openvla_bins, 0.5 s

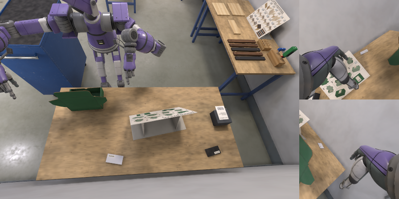R -702 -46 708, 2 69 73, 47 63 -61, 60, tips 15 -4 124, 15 98 126, 6 44 74, -10 40 66. L -127 -140 815, -6 59 80, -7 -81 59, 60, tips 15 4 124, 15 -98 125, 6 -44 74, -10 -40 66. Base. Camera 1039, 8 -44 -89

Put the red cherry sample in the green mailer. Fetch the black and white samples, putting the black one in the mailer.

128 128 128 128 128 128 160 128 128 128 128 128 128 128 128 128 128 128 128 128 128 128 128 128 128 160 128 128 128 128 128 128 128 128 128 128 128 128 167 185 131
